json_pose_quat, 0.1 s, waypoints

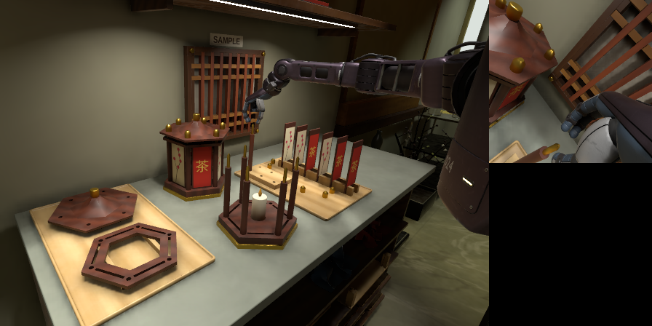R 534 -554 214, 0 -1 -100, 97 -26 0, 26, tips 13 20 104, 20 58 105, 5 59 105, -8 34 56, -18 33 50. Base. Camera 293 394 446, 25 -89 -37, -96 -29 6
{"arm": {"position": [0.534, -0.554, 0.214], "rotation": [0.003, 0.793, 0.609, -0.001], "gripper": 0.026, "thumb": [0.013, 0.020, 0.104], "index": [0.020, 0.058, 0.105], "middle": [0.005, 0.059, 0.105], "ring": [-0.008, 0.034, 0.056], "little": [-0.018, 0.033, 0.050]}, "base": [0.000, 0.000, 0.000]}

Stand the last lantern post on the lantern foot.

{"arm": {"position": [0.534, -0.554, 0.174], "rotation": [0.002, 0.791, 0.612, -0.001], "gripper": 0.025, "thumb": [0.013, 0.022, 0.104], "index": [0.020, 0.057, 0.105], "middle": [0.005, 0.058, 0.105]}}
